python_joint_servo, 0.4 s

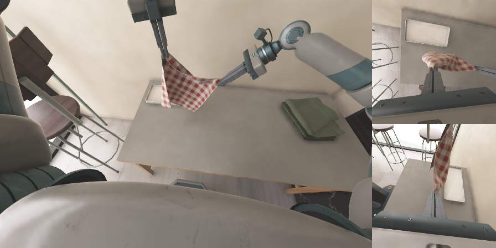R joints 79 45 -72 105 108 -67 -36, 595 -85 319, -2 67 -74, 100 3 0, 2. L joints 116 37 -98 100 112 -88 80, 593 158 430, 3 -10 -99, 29 -95 10, 2. Torso joints 695. Base. Head 8 58. Camera 124 9 695, 52 7 -85, 14 -99 0
right.servo_j([1.376, 0.784, -1.251, 1.826, 1.891, -1.168, -0.634])
right.gripper.move(0.002)
left.servo_j([2.019, 0.638, -1.707, 1.748, 1.961, -1.536, 1.397])
left.gripper.move(0.002)
torso.move(0.695)
base.move(0.000, 0.000, 0.000)
head.move(0.140, 1.012)

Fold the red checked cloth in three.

right.servo_j([1.554, 0.691, -1.316, 1.784, 1.834, -1.369, -0.478])
right.gripper.move(0.000)
left.servo_j([1.934, 0.704, -1.709, 1.795, 1.910, -1.458, 1.193])
left.gripper.move(0.001)
